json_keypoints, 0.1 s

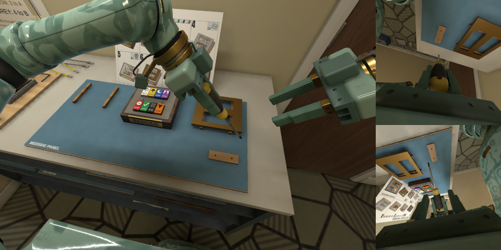R 406 -110 244, 0 70 -71, -100 -1 -1, 47. L 423 14 219, 2 -61 -79, 100 8 -4, 33. Base. Head 12 52. Camera 158 16 472, 60 13 -79, 21 -98 0
{"right": {"points": [405.5, -194.2, 329.8, 438.9, -109.5, 244.8, 372.4, -110.1, 244.1]}, "left": {"points": [421.0, 87.3, 313.9, 449.5, 15.8, 218.2, 397.2, 11.5, 220.2]}, "base": [0.0, 0.0, 0.000], "head": [0.208, 0.908]}

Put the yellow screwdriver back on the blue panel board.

{"right": {"points": [406.8, -161.5, 319.5, 440.5, -76.5, 235.0, 374.0, -76.9, 234.2]}, "left": {"points": [407.4, 74.5, 304.5, 429.8, -4.3, 214.6, 389.8, -5.5, 214.6]}, "base": [0.0, -0.1, 0.000]}
